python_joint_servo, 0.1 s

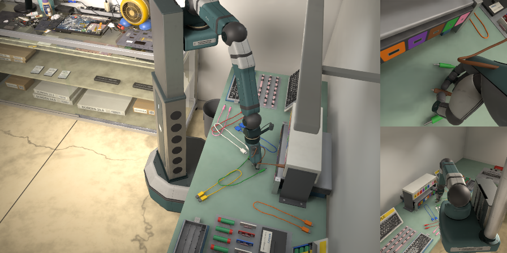R joints 85 82 70 13 27, 142 -577 8, 25 33 -91, -29 -87 -40, 3, tips 18 34 106, 18 58 109, 6 45 63. Torso joints 858. Base. Camera -495 -1496 1255, 24 68 -69, 95 -33 0
arm.servo_j([1.479, 1.424, 1.219, 0.234, 0.475])
arm.gripper.move(0.003)
arm.move_thumb(0.018, 0.034, 0.106)
arm.move_index(0.018, 0.058, 0.109)
arm.move_middle(0.006, 0.045, 0.063)
torso.move(0.858)
base.move(0.000, 0.000, 0.000)

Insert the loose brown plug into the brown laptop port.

arm.servo_j([1.470, 1.410, 1.290, 0.062, 0.282])
arm.gripper.move(0.000)
arm.move_thumb(0.018, 0.042, 0.102)
arm.move_index(0.020, 0.048, 0.103)
